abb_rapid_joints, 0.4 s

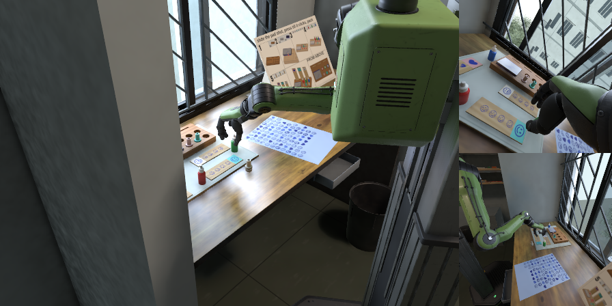R joints -17 37 121 -73 55, 401 -362 844, 7 -7 -99, 82 -56 10, 36, tips 15 21 124, 23 73 126, 6 72 125, -10 40 66. Torso joints 740. Base. Camera 215 738 1552, 14 -81 -57, -99 -16 -2
MoveAbsJ [-17.4,36.8,120.7,-72.5,55.4], vmax, fine, tool0;
g_MoveTo 36.1;
Set_thumb [14.8,21.4,124.4];
Set_index [23.4,72.6,125.8];
Set_middle [6.1,72.3,125.3];
Set_ring [-9.8,40.2,65.7];
Set_torso [739.6];
Set_base [0.0,0.0,0.0];

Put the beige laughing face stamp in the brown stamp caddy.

MoveAbsJ [-27.4,35.0,126.1,-70.8,56.1], vmax, fine, tool0;
g_MoveTo 36.3;
Set_thumb [14.9,21.2,124.5];
Set_index [23.4,72.6,125.7];
Set_middle [6.1,72.4,125.3];
Set_ring [-9.8,40.2,65.8];
